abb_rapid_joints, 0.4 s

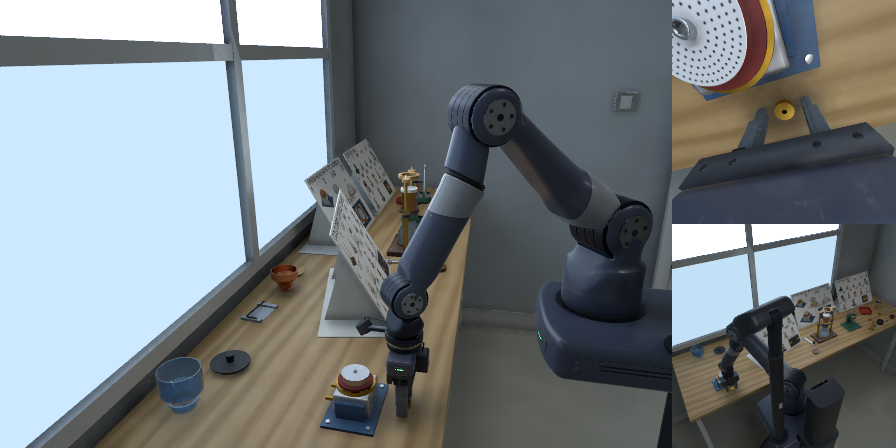R joints -32 56 94 0 30 -148, 423 226 796, -1 -1 -100, 0 -100 1, 49. Torso joints 545. Base. Camera 299 1029 1420, 28 -91 -31, -96 -28 -4
MoveAbsJ [-31.9,56.5,93.6,-0.2,30.4,-148.1], vmax, fine, tool0;
g_MoveTo 49.3;
Set_torso [544.5];
Set_base [0.0,0.0,0.0];

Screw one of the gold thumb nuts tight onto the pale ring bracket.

MoveAbsJ [-31.9,56.5,93.5,-0.2,30.5,-148.1], vmax, fine, tool0;
g_MoveTo 0.1;
Set_base [0.0,0.2,0.0];
